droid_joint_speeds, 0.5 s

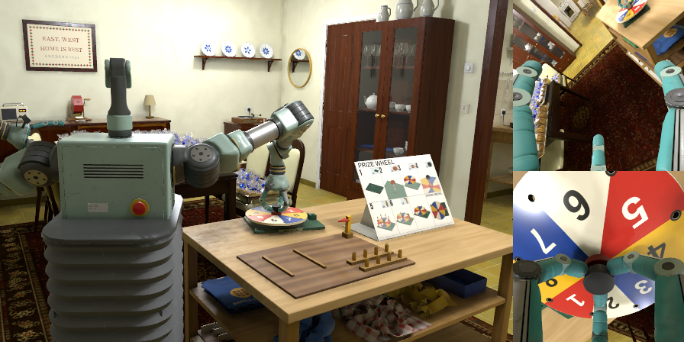R joints -49 125 17 90 -81 65 143, 456 -500 61, 0 0 -100, 86 51 0, 29, tips 0 -23 131, 21 7 132, -18 13 132. L joints 32 60 12 106 -93 102 -165, 436 310 317, 39 -85 -35, -92 -33 -21, 142, tips 0 82 147, 71 -41 147, -71 -41 147. Torso joints 317. Base. Camera -1226 -270 572, 97 -9 -20, -8 -100 2

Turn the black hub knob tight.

[0.23, -0.02, -0.09, 0.05, -0.01, 0.15, -0.16, 0.73, 0.000, -0.009, 0.001, 0.010, 0.005, -0.001, -0.010, 0.006, -0.001, 0.00, 0.00, 0.00, 0.00, 0.00, 0.00, 0.00, 0.00, 0.000, 0.000, 0.000, 0.000, 0.000, 0.000, 0.000, 0.000, 0.000, 0.000, 0.000, 0.000, 0.000]
